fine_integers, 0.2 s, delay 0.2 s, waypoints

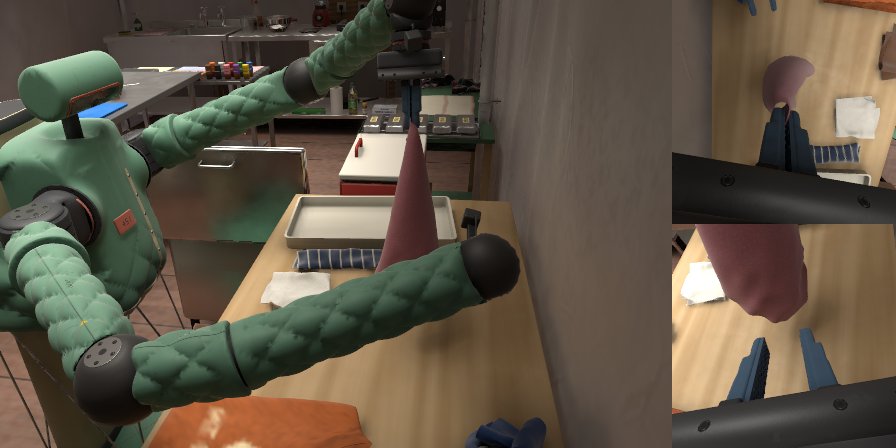R 886 -382 228, -17 75 -63, 98 22 0, 31. L 834 -207 458, 3 -23 -97, -98 20 -8, 2. Base. Camera 799 -1165 746, -10 88 -46, 99 9 -4
88606,-38166,22753,-14802,-18380,-6946,3083,83442,-20711,45782,18843,-23385,2988,187,0,0,0

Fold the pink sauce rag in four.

88192,-37352,22952,-14142,-18644,-6783,3083,82158,-20304,45855,16136,-26039,3381,47,3,3,0
